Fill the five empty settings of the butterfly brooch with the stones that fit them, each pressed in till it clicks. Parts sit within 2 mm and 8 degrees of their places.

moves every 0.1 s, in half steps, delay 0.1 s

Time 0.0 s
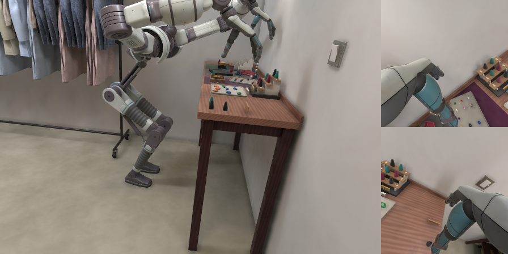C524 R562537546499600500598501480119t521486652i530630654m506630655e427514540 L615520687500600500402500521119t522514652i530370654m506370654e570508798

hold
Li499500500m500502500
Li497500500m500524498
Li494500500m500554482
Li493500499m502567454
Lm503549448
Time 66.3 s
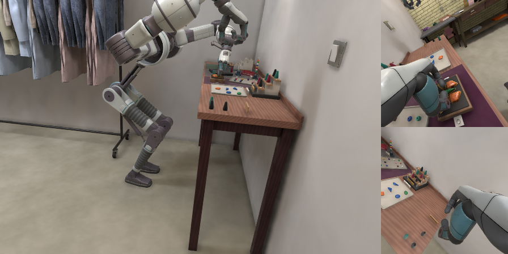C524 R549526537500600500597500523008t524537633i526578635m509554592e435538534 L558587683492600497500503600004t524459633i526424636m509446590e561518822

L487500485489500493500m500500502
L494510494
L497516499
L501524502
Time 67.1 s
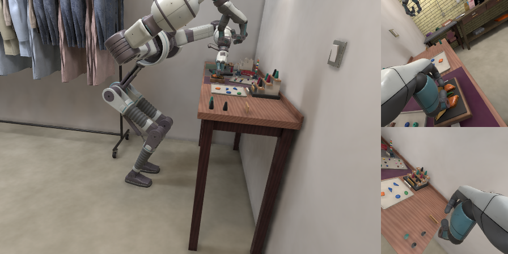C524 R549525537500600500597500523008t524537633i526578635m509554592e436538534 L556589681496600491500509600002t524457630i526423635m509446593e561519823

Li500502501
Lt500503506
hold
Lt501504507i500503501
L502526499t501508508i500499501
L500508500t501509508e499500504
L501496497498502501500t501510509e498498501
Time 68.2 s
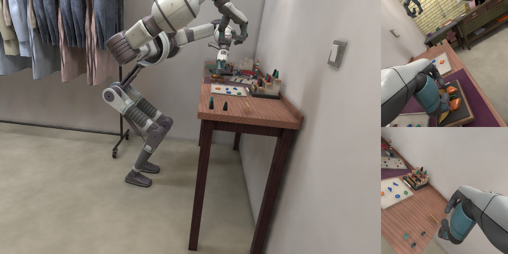C524 R549526537500600500597500523008t524537633i526578635m509554592e436538534 L556586679496600491498509600012t525466639i526423636m509446593e561517822

L521466461500456500500t499497496e511470469
L521468451502444499500t499493495e530498450
L528474444502438499500e538498437
L530480439499434498500
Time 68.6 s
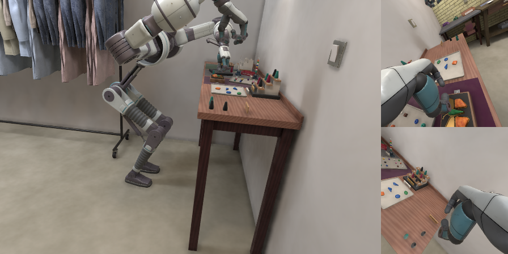C524 R549525537500600500597500523008t524537633i526578635m509554592e436538534 L560579672498600492467507594010t524464635i526423636m509446593e563512816

L531486437499434498500t500499499
L529490435501434497500t500499499e531456386
L529498435502434499500e527456375
L531506437502434499500e523460368
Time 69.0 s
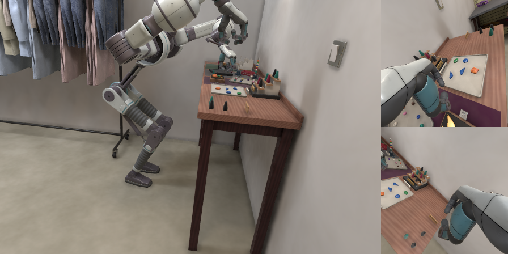C524 R549526537500600500597500523008t524537633i526578635m509554592e436538534 L567577660502600492430506571007t524462633i526423636m509446593e570507798

L532514439502434499500e519468363
L530518439502434499500e513474358
L526526440502434499500e510484360
L526532445503434501500
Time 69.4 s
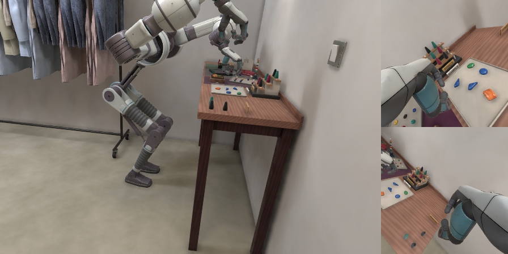C524 R549526537500600500597500523008t524537633i526578635m509554592e435538534 L573580648503600494406505533007t524461633i526423636m509446593e574500772

L524540452503434501500e511528370
L520542459503436501500
L514542472502442499500
L508534480502454499500
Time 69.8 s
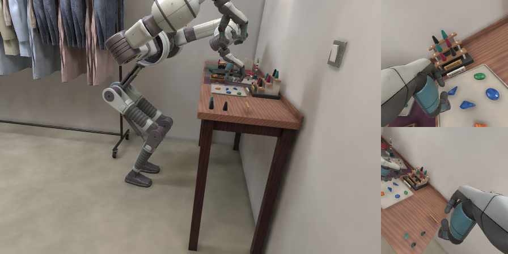C524 R550526537500600500597500523008t524537633i526578635m509554592e435538534 L578588638503600497401503484007t524461633i526423636m509446593e576506743

L503524491502468499500
L501516496502482499500
L502506499502492499500
L500502500500498500500
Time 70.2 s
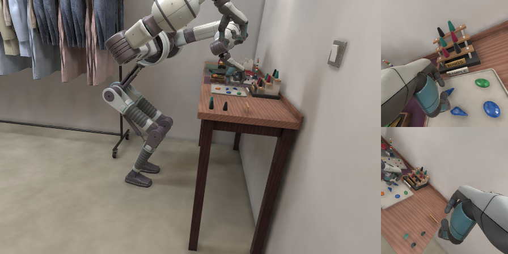C524 R549526537500600500597500523008t524537633i526578635m509554592e435538534 L579591637504600498405503469007t524461633i526423636m509446593e576508737

L500500500
hold
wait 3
L500510500
L500518500e500504494
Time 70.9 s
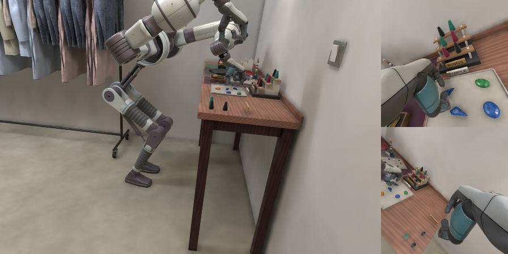C524 R549526537500600500597500523008t524537633i526578635m509554592e435538534 L579592637504600498405503469007t524461633i526423636m509446593e576509736

L500524500
L500520500
L498516501
L500510500
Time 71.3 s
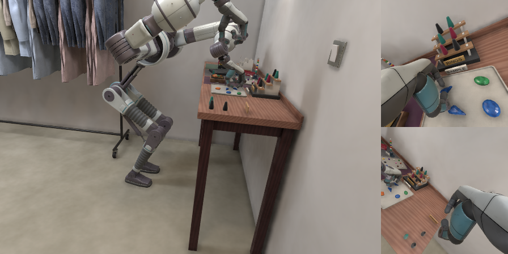C524 R549526537500600500597500523008t524537633i526578635m509554592e435538534 L579595637504600498405503469007t524461633i526423636m509446593e577510735

L500506500
hold
Lt500499500i500502500
Lt500496500i500505500
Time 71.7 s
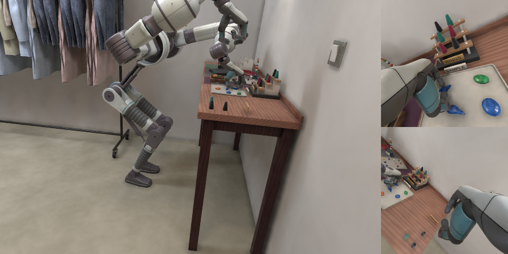C524 R549526537500600500597500523008t524537633i526578635m509554592e435538534 L579597637504600498405503469007t524461633i526423636m509446593e577511735

Li501505500
Lt500496500i501506500
Lt500500499i500502499
Lt500498498i500503497m500500497
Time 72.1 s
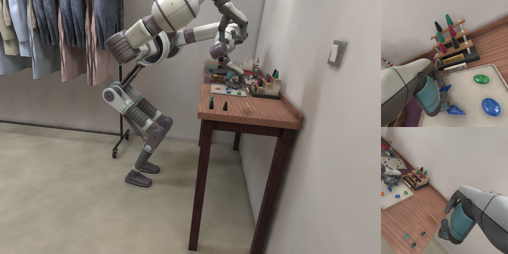C524 R549526537500600500597500523008t524537633i526578635m509554592e435538534 L579597637504600498405503469003t524459634i527426636m509446593e577511735

Lm500501496
L500498500t501495498i501504498
L500496500m500500496
L500490500m500500496
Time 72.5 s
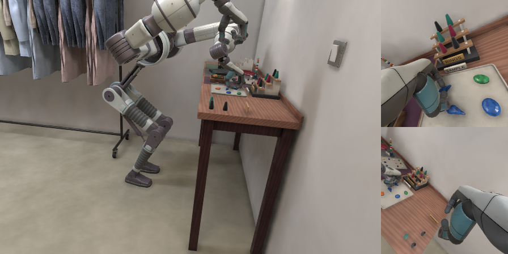C524 R549526537500600500597500523008t524537633i526578635m509554592e435538534 L579597637504600498405503469003t524459633i527426635m509446589e577511735

L500486500t500496499m500500496
L500484500m500500496
L500486500
Lm500499497
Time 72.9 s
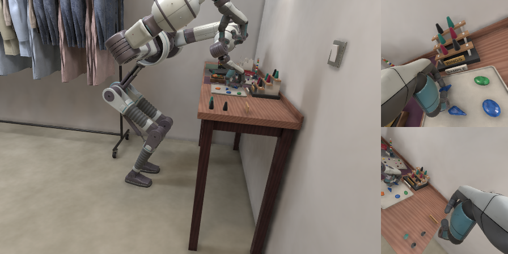C524 R549526537500600500597500523008t524537633i526578635m509554592e435538534 L579594637504600498405503469003t524459633i527426636m509446584e577510736

L500496500
hold
hold
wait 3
L499488503
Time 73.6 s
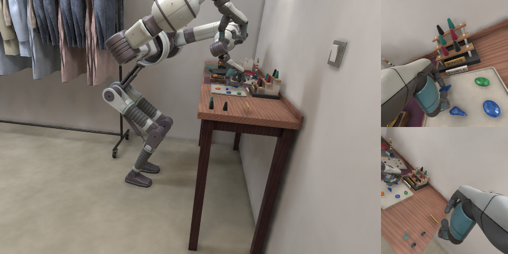C524 R549526537500600500597500523008t524537633i526578635m509554592e435538534 L579593637504600498405503469003t524459633i527426636m509445581e576509736

L495474510500498500500e495482510
L489454525500496500500e492470522
L480442541500492500500e490460533
L469438565500486500500e489454548
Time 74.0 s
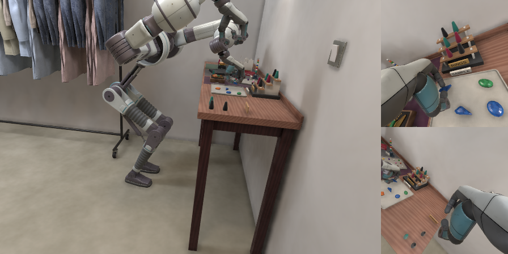C524 R550526537500600500597500523008t524537633i526578635m509554592e436538534 L577587640504600498406503467003t524459633i527426636m509445581e576506738

L458444588500480500500
L451462605502476499500
L447482611502476499500
L448508608503476501500e496488558
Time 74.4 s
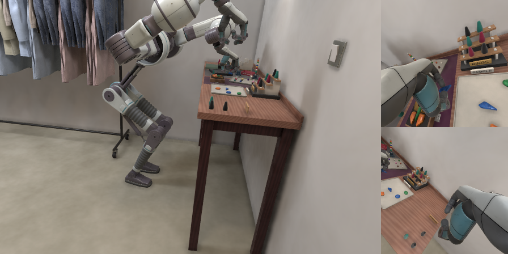C524 R549526537500600500597500523008t524537633i526578635m509554592e435538534 L567577660506600498412504453003t524459633i527426636m509445581e574498753

L454526600503476501500
L463540578503478501500e496494527
L472544556503482501500e490480508
L484538533503486501500e490480495
